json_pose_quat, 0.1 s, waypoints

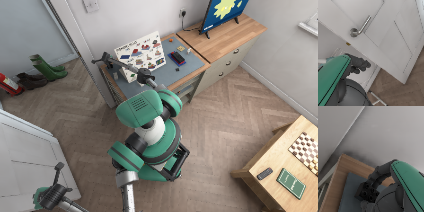R 773 -318 58, -4 -6 -100, 82 -57 0, 27, tips 15 26 124, 23 68 125, 6 68 125, -10 40 59, -21 40 54. L 245 500 265, 0 1 -100, -77 -64 0, 96, tips 15 12 123, 21 -106 124, 4 -106 125, -13 -107 122, -28 -104 102. Base. Camera -94 210 1054, 23 -40 -88, -82 -57 4
{"right": {"position": [0.773, -0.318, 0.058], "rotation": [0.018, 0.885, 0.464, -0.031], "gripper": 0.027, "thumb": [0.015, 0.026, 0.124], "index": [0.023, 0.068, 0.125], "middle": [0.006, 0.068, 0.125], "ring": [-0.010, 0.040, 0.059], "little": [-0.021, 0.040, 0.054]}, "left": {"position": [0.245, 0.500, 0.265], "rotation": [0.003, -0.905, 0.426, 0.002], "gripper": 0.096, "thumb": [0.015, 0.012, 0.123], "index": [0.021, -0.106, 0.124], "middle": [0.004, -0.106, 0.125], "ring": [-0.013, -0.107, 0.122], "little": [-0.028, -0.104, 0.102]}, "base": [0.000, 0.000, 0.000]}

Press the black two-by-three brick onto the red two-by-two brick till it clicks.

{"right": {"position": [0.773, -0.318, 0.063], "rotation": [0.018, 0.887, 0.460, -0.032], "gripper": 0.012, "thumb": [0.016, 0.037, 0.121], "index": [0.023, 0.062, 0.123], "middle": [0.006, 0.062, 0.123], "ring": [-0.010, 0.041, 0.057], "little": [-0.021, 0.040, 0.052]}, "left": {"position": [0.244, 0.500, 0.265], "rotation": [0.004, -0.905, 0.426, 0.001]}, "base": [0.001, 0.001, -0.001]}
